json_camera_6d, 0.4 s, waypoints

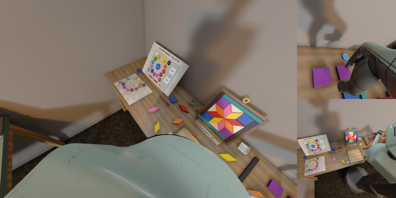R 708 495 497, -2 55 84, 99 10 -4, 26, tips 20 25 148, 20 88 150, 8 52 89, -13 48 79. Base. Camera 765, 0 -57 -82
{"arm": {"position": [0.708, 0.495, 0.497], "rotation": [0.107, -0.830, 0.547, 0.994, 0.100, -0.041], "gripper": 0.026, "thumb": [0.020, 0.025, 0.148], "index": [0.020, 0.088, 0.150], "middle": [0.008, 0.052, 0.089], "ring": [-0.013, 0.048, 0.079]}, "base": [0.000, 0.000, 0.000]}

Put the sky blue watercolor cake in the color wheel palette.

{"arm": {"position": [0.788, 0.504, 0.497], "rotation": [0.328, -0.779, 0.535, 0.945, 0.269, -0.188], "gripper": 0.026, "thumb": [0.019, 0.024, 0.148], "index": [0.020, 0.088, 0.150], "middle": [0.008, 0.052, 0.090], "ring": [-0.013, 0.049, 0.079]}, "base": [0.000, 0.000, 0.000]}
